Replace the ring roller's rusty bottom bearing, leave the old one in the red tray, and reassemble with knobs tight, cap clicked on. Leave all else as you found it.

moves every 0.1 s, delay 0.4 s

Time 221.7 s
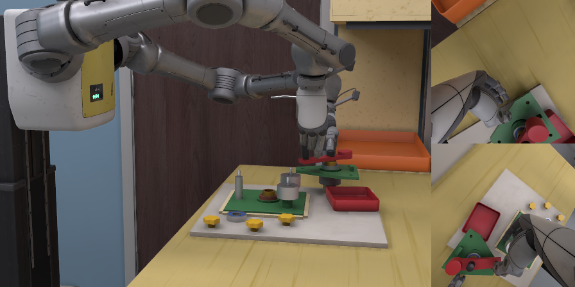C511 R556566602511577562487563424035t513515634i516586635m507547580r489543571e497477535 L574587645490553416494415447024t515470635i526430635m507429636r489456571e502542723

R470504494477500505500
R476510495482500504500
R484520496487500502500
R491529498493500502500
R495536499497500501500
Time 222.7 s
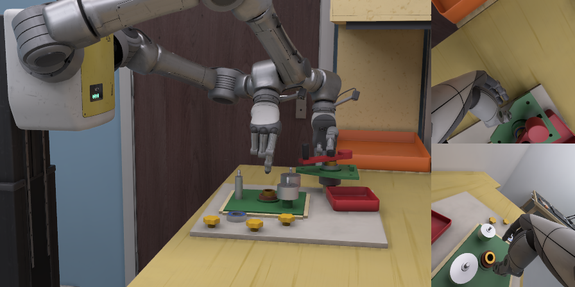C511 R530582595500600498484498401035t513515634i516586635m507547580r489543571e500478567 L574587645490553416494415447024t515470635i526430635m507429636r489456571e502542723

hold
hold
hold
R499503500t500502500i500499500
R499508499t501505500i500495500e503514498
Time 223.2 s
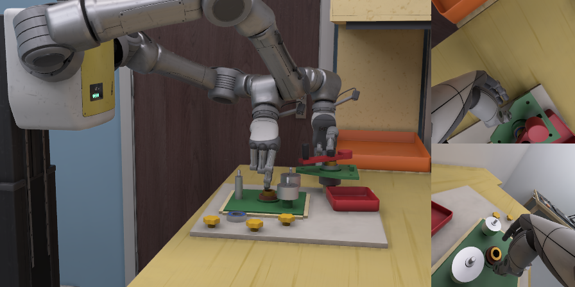C511 R530588595500600498484498401035t513515634i516586635m507547580r489543571e502482567 L574587645490553416494415447024t515470635i526430635m507429636r489456571e502542723

R499511499t501505500e504519496
R499511499t501504500i500495500e504519497
Rt500503500i500495500e502511498
Rt500503500i500495500
R499499500t501504500i500495500
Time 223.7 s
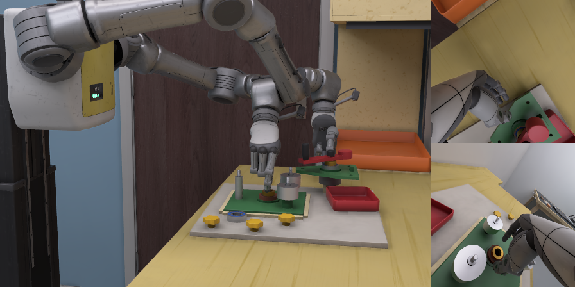C511 R530591595500600498484498401029t513519634i516582635m507547580r489543571e502485566 L574587645490553416494415447024t515470635i526430635m507429636r489456571e502542723

Rt501505500i500495500
Rt501505500i500495500
Rt501505500i500495500
Rt501505500i500495500
Rt500501500i500499500
